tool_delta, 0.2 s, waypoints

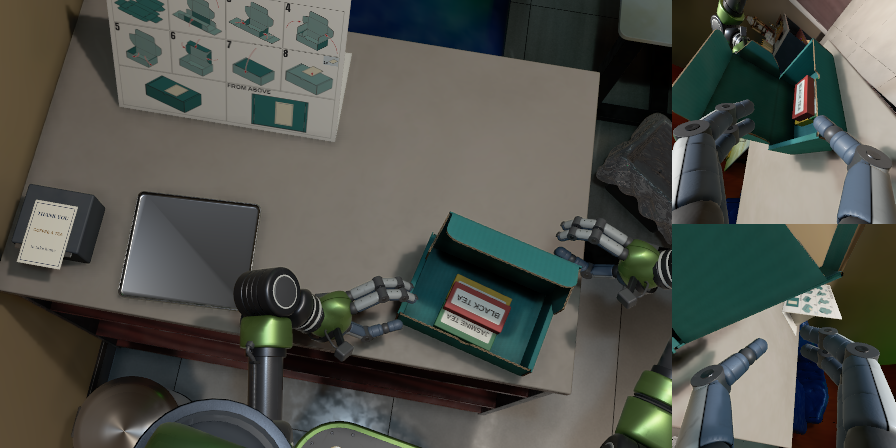R 376 1200 338, -88 26 40, -10 -92 38, 36, tips 0 -27 146, 12 26 146, -12 26 146. L 108 1231 236, 96 25 14, -16 88 -46, 66, tips 0 42 145, 12 -41 147, -12 -40 147. Base. Camera 1365, 0 96 29, 100 0 0

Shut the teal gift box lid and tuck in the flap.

R500500500500500500499t500500500i500500500m500501500 L464484484502507492501t500499500i500500500m500500500
